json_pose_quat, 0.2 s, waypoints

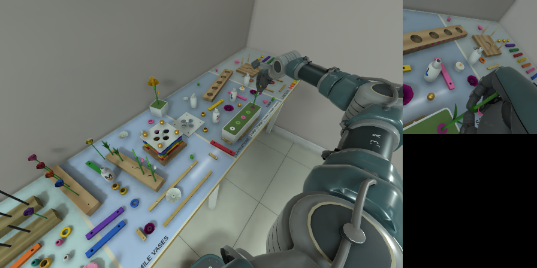R 534 -668 164, 11 4 -99, 79 -61 6, 0, tips 17 36 106, 19 53 108, 6 43 70, -10 41 62, -21 40 56. Base. Head -34 49. Camera 117 -51 627, 54 -37 -75, -56 -83 0
{"arm": {"position": [0.534, -0.668, 0.164], "rotation": [0.006, 0.894, 0.444, 0.058], "gripper": 0.000, "thumb": [0.017, 0.036, 0.106], "index": [0.019, 0.053, 0.108], "middle": [0.006, 0.043, 0.070], "ring": [-0.010, 0.041, 0.062], "little": [-0.021, 0.040, 0.056]}, "base": [0.000, 0.000, 0.000], "head": [-0.600, 0.848]}

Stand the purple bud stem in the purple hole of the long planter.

{"arm": {"position": [0.534, -0.669, 0.161], "rotation": [0.007, 0.894, 0.444, 0.058], "thumb": [0.018, 0.038, 0.105], "index": [0.020, 0.051, 0.107]}}
